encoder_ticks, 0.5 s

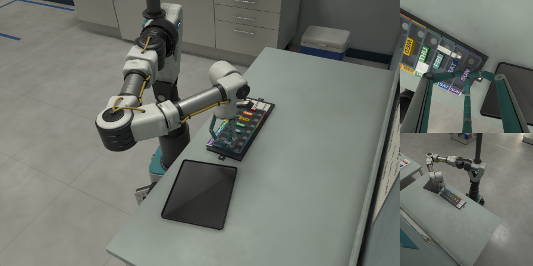R joints 86 87 -79 131 -89 91 -29, 333 -315 886, 1 2 -100, -30 -95 -2, 12, tips 0 -16 199, 10 7 198, -5 7 198. Torso joints 283. Base. Camera 502 -1172 1744, -22 70 -68, 97 24 -7
3024,3043,1149,3537,1034,3078,1717,12,0,-16,199,10,7,198,-5,7,198,283,0,0,2048

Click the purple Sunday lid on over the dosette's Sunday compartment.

3036,3040,1167,3537,1052,3104,1722,17,0,-20,199,12,8,198,-8,8,199,283,0,0,2048
